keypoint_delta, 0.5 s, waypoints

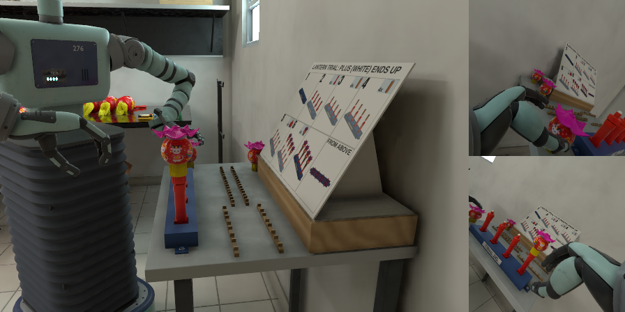R -227 149 484, 26 89 37, 86 -39 34, 30, tips 13 18 105, 18 60 105, 4 61 105. L -155 252 1048, 14 20 -97, -99 2 -14, 68, tips 13 1 105, 18 -79 105, 3 -79 105. Base. Camera 1107, 0 28 96, 100 0 0

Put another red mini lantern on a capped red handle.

R500500500504499500496502497t500499500i500499500m500500500 L498513495500506500508510506t500500500i500500500m500500500 B500500500
